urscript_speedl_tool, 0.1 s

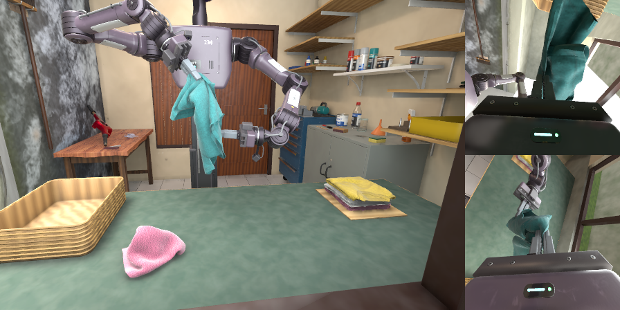R -116 -35 791, 64 75 -20, 46 -57 -68, 4. L -46 148 820, -100 -8 -4, 3 16 -99, 3. Base. Camera 453, 0 27 96, 100 0 0

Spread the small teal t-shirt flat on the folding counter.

speedl(in_tool([-0.006, 0.006, 0.004, 0.03, -0.07, 0.10]), a=5) # right
rq_move(254) # right
speedl(in_tool([-0.047, -0.001, -0.099, -0.19, 0.40, 0.15]), a=5) # left
rq_move(244) # left
set_base([0.000, 0.000, 0.00])
